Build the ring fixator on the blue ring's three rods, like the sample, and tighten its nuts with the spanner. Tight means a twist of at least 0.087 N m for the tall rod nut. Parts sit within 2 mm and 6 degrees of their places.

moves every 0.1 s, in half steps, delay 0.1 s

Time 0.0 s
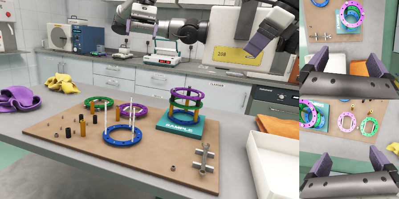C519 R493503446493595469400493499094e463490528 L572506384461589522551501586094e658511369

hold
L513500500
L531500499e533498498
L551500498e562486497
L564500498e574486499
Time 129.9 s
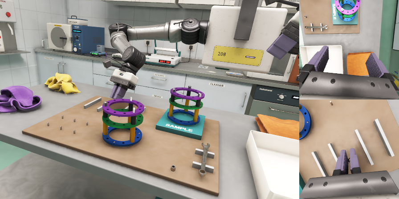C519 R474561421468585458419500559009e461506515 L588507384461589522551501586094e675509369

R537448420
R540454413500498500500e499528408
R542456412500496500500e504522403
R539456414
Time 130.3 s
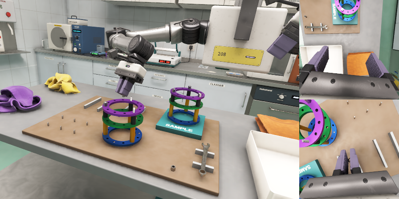C519 R482550403469585457418500558009e461512496 L588507384461589522551501586094e675509369

R540458416500498500500
R534462428
R524474451
R511486474
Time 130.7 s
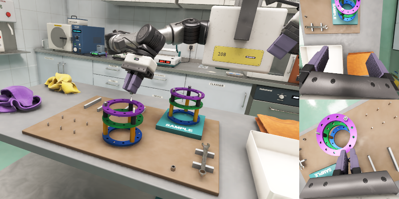C519 R490542388470585457418500557009e464515479 L588506384461589522551501586094e675509369

R503494489
R501498497498498501500
hold
hold
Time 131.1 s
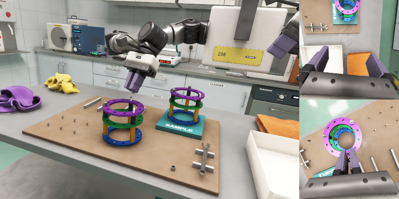C519 R490541386470585456417500556009e465515477 L588506384461589522551501586094e675509369

R495504487
R493506474
R494506480
R498506492
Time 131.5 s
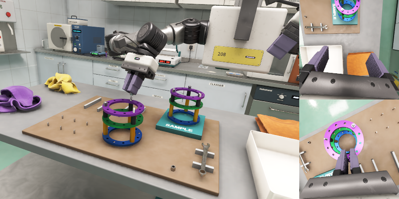C519 R489542383470585456417500556009e466515475 L588506384461589522551501586094e675509369

R500508500
R500510500
R500512500
R500512500
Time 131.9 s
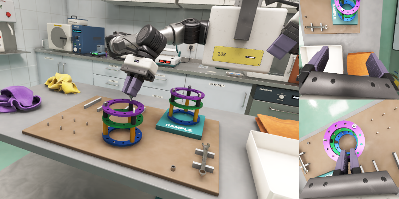C519 R489545383470585456417500556009e466516475 L588507384461589522551501586094e675509369

hold
R500502500
R500502500502500499500
hold
hold
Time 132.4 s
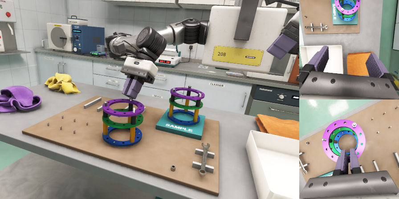C519 R489545383470585456417500556009e466517475 L588506384461589522551501586094e675509369

R500502500500500500511
hold
hold
hold
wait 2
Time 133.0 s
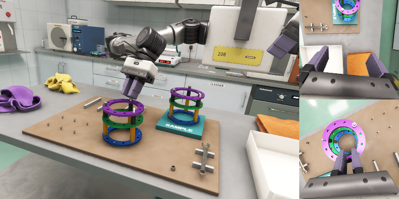C519 R489546383470585457417500556020e466517475 L588507384461589522551501586094e675509369

R500498500502500499500
R501500502510500493500
R502502504518500486500
R502504504525500483500
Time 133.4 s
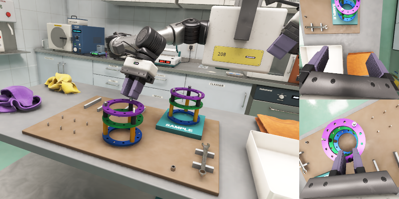C519 R489546383473588461417500556020e466516474 L588507384461589522551501586094e675509369

R505506504528500481500
R505506506528500481500
R505504506528500481500
R505502506528500481500
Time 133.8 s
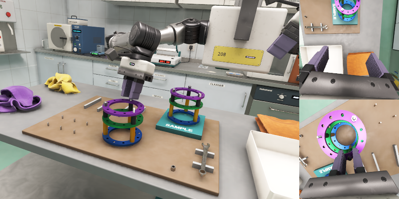C519 R490547384486597480417500556020e468516468 L588507384461589522551501586094e675509369

R503502505526500482500
R502502504520500487500
R502502504514500493500
R504500503509500495500
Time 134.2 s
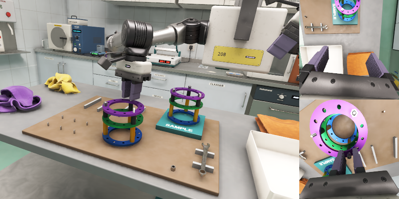C519 R491547385498600497417500556020e470515464 L588506384461589522551501586094e675509369

R501500502505500497500
hold
hold
hold
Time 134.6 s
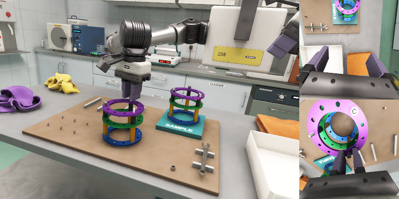C519 R491547386500600500417500556020e470515463 L588507384461589522551501586094e675509369

R499502498
R499502498500500500497
hold
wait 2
R500500500500500500496
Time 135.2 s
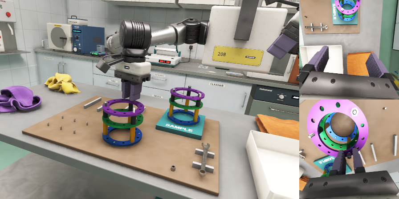C519 R491548385500600500417500556017e470515463 L588507384461589522551501586094e675509369

R500500500500500500497
hold
R500500500500500500497
hold
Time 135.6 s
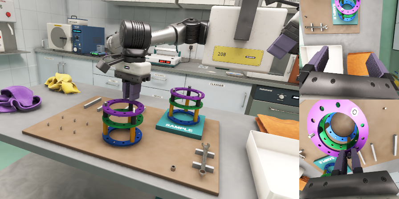C519 R491548385500600500417500556011e470515463 L588507384461589522551501586094e675509369

R500498500500500500497
hold
hold
R500498500500506500500
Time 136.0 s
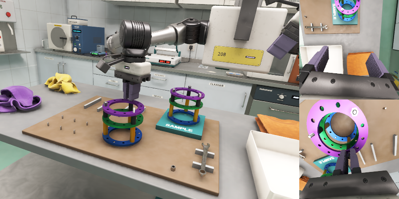C519 R491548385500600500417500556009e470515463 L588507384461589522551501586094e675509369

R500500500500536500500
R500500500500570500496
R500500500500586500508
R500500500500588500500
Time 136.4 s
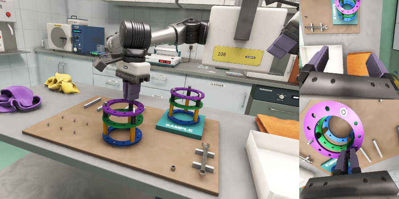C519 R491548385500600500441500581009e470517463 L588507384461589522551501586094e675509369

R499500498500588500500
R499500498500590500500
R500500500498590501500e498496501
R500500500498588501500e493482504
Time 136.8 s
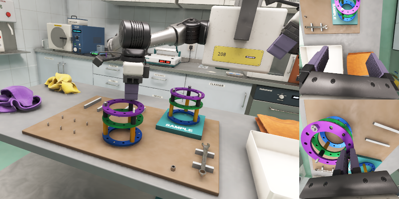C519 R491548386500600501504499600009e471518463 L588507384461589522551501586094e675509369

R499500498500588500500
R499500498500584500510
R499500498500552500507
R500500500500518500500
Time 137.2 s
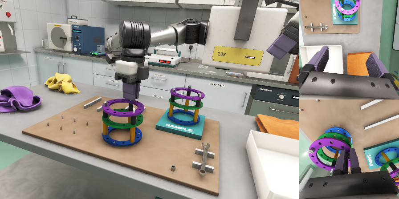C519 R491548386500600500561499579009e470517463 L588507384461589522551501586094e675509369

hold
R500500500498494501500
R500500500500456500500
R500500500500414500500
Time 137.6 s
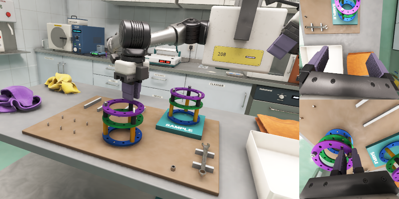C519 R491548385500600500559500581016e470517463 L588507384461589522551501586094e675509369

R499500498500394500500
R500500500500392500500
R500500500500392500500
R500500500500392500500
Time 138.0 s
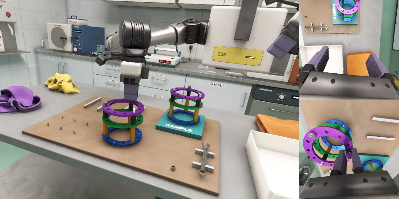C519 R491548385500600500486500599016e470515463 L588507384461589522551501586094e675509369

R500500500500392500500
R500500500500392500500
R500500500502392499500
R500500500502392499500
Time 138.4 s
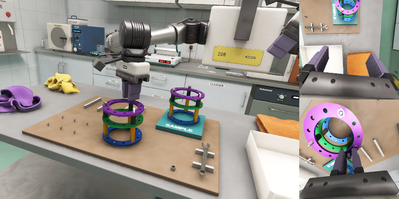C519 R491548385500600500419500559016e469513463 L588507384461589522551501586094e675509369

R500500500500392500500
R500500500499392498500
R500498500499392498500
R500500500500392500500
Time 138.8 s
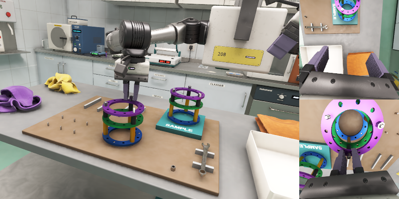C519 R491548385500600500402500482016e469511464 L588507384461589522551501586094e675509369

R500500500500392500500
R500500500500392500500
R500500500500392500500
R500500500500392500500
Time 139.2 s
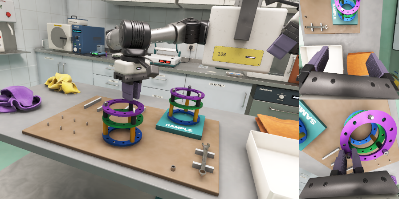C519 R491548385500600500445500417016e469510464 L588507384461589522551501586094e675509369

R500500500502392499500
R500500500502392499500
R500500500500392500500
R498500501500392500500
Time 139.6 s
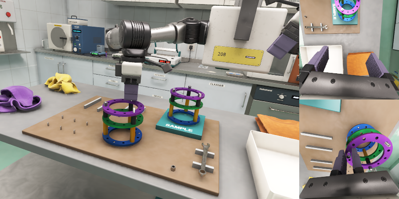C519 R491548385500600500522500402016e468509464 L588507384461589522551501586094e675509369

R498500501500392500500
R500500500500392500500
R502500499500392500500e498488501
R500500500502400499500
